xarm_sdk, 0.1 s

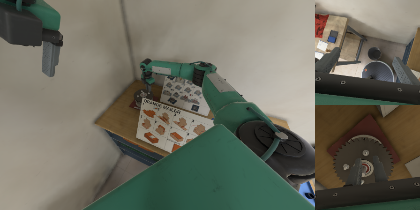R 736 -308 150, 1 -1 -100, -98 -18 0, 23. L 378 100 619, 10 59 -81, 64 -66 -40, 110. Base. Head -30 49. Camera 124 -40 715, 57 -33 -75, -50 -87 0
right.set_servo_cartesian([736.3, -308.3, 149.8, -179.7, -0.8, -79.4])
right.set_gripper_position(176)
left.set_servo_cartesian([378.4, 99.8, 618.7, -153.6, -26.0, 32.1])
left.set_gripper_position(850)
base.move(0.0, 0.0, 0.0)
head.move(-29.8, 48.7)

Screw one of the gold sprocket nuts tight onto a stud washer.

right.set_servo_cartesian([681.1, -345.6, 147.4, -180.1, -0.4, -72.9])
left.set_servo_cartesian([378.5, 98.6, 618.8, -153.6, -26.1, 32.1])
head.move(-29.7, 48.8)
